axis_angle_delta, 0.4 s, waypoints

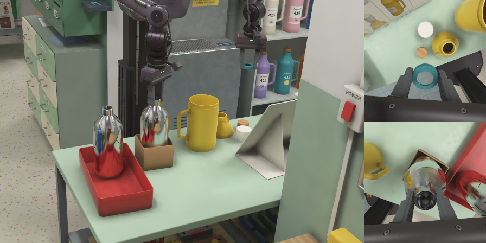R 542 -197 242, 0 0 -100, 49 -87 0, 36. L 449 225 287, 0 0 -100, -45 -89 0, 42. Base. Camera 1995 -845 924, -80 42 -43, 44 90 5

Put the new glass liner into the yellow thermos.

right position: 0.0 0.1 14.1; rotation: 0.46 0.89 -0.03 0.1; gripper: 2.1
left position: 0.0 0.0 0.0; rotation: 0.99 -0.13 0.05 0.1; gripper: 3.0
base: 0.0 0.0 0.0
